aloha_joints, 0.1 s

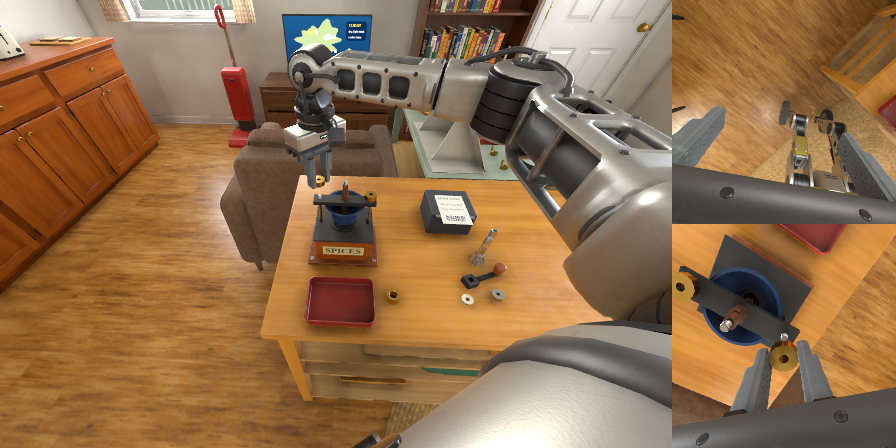R joints 90 35 -90 76 -90 90 -154, 537 -208 222, 0 0 -100, -24 97 0, 26. L joints -26 136 38 95 131 -90 30, 417 288 426, 0 0 -100, 0 -100 0, 110. Torso joints 455. Base. Head -27 46. Camera 112 -36 549, 62 -31 -72, -45 -89 0
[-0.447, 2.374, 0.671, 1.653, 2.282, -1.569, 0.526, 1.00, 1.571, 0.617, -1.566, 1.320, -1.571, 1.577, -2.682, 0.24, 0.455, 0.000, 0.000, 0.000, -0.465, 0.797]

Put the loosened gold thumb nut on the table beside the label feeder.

[-0.446, 2.373, 0.671, 1.654, 2.281, -1.568, 0.527, 1.00, 1.630, 0.633, -1.554, 1.334, -1.536, 1.632, -2.562, 0.19, 0.455, 0.000, 0.000, 0.000, -0.464, 0.797]
